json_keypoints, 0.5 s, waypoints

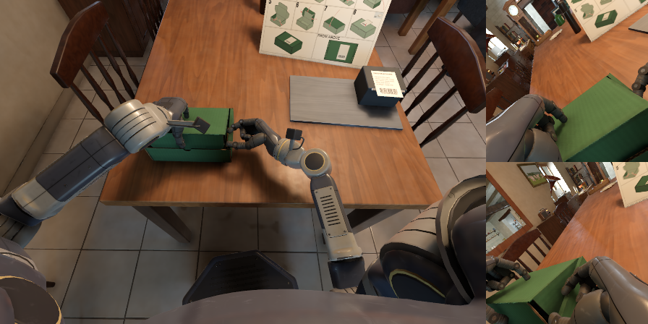R 462 -38 835, 16 94 -29, 99 -16 2, 17, tips 21 22 124, 19 66 125, 6 44 72, -10 41 64, -21 40 58. L 493 86 860, 16 -3 -99, -97 19 -16, 51, tips 15 0 124, 15 -88 125, 7 -44 68, -10 -41 61, -22 -40 55. Base. Head -9 60. Camera 94 -10 1338, 49 -8 -87, -16 -99 0
{"right": {"points": [443.2, -151.1, 870.1, 443.4, -35.0, 834.6, 480.3, -40.9, 835.3], "thumb": [20.7, 22.4, 124.1], "index": [18.5, 66.0, 124.6], "middle": [6.0, 43.6, 72.4], "ring": [-9.9, 40.9, 64.1], "little": [-21.3, 39.5, 58.1]}, "left": {"points": [474.4, 89.8, 978.0, 458.7, 92.3, 853.8, 527.8, 78.9, 865.3], "thumb": [14.8, 0.2, 124.2], "index": [15.1, -88.3, 125.3], "middle": [6.6, -43.8, 68.3], "ring": [-9.8, -41.1, 60.7], "little": [-21.8, -40.1, 55.1]}, "base": [0.0, 0.0, 0.000], "head": [-0.160, 1.052]}

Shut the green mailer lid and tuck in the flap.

{"right": {"points": [446.4, -167.8, 884.9, 438.6, -52.4, 842.8, 492.7, -61.6, 843.4], "thumb": [15.4, 11.7, 124.0], "index": [15.6, 81.4, 125.5], "middle": [6.0, 43.6, 74.0], "ring": [-9.9, 40.4, 65.6], "little": [-21.1, 39.5, 58.7]}, "left": {"points": [483.5, 89.0, 973.9, 461.8, 93.2, 850.7, 531.3, 80.3, 858.6], "thumb": [14.7, -2.0, 123.9], "index": [15.0, -91.3, 125.2], "middle": [6.6, -43.9, 74.0], "ring": [-9.8, -40.5, 65.1], "little": [-21.0, -40.2, 56.9]}, "base": [0.0, 0.1, 0.000]}
